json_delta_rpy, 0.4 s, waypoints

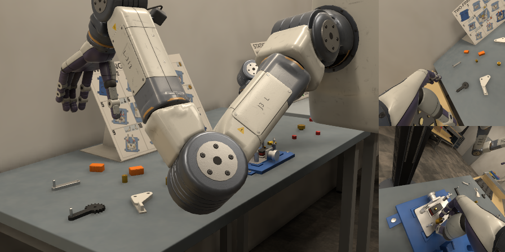R 413 -89 831, 0 0 -100, -59 81 0, 9, tips 15 30 124, 15 65 126, 7 44 70, -10 41 62, -22 39 56. L 355 482 1045, 0 0 -100, -100 0 0, 96, tips 15 12 123, 21 -106 124, 4 -106 125, -13 -107 122, -28 -104 102. Base. Camera -412 1016 1233, 68 -69 -24, -72 -70 -2

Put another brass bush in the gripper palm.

{"right": {"position": {"x": 0.8, "y": 6.6, "z": 56.2}, "grip": 0.10, "thumb": {"thumb_x": -0.1, "thumb_y": 0.4, "thumb_z": 0.0}, "index": {"index_x": -1.0, "index_y": 0.2, "index_z": 0.0}, "middle": {"middle_x": -0.9, "middle_y": -0.1, "middle_z": 3.4}, "ring": {"ring_x": 0.0, "ring_y": -0.1, "ring_z": 3.6}, "little": {"little_x": 0.0, "little_y": 0.0, "little_z": 2.0}}, "base": {"forward": 0.0, "left": -0.3, "turn_left": 0.0}}
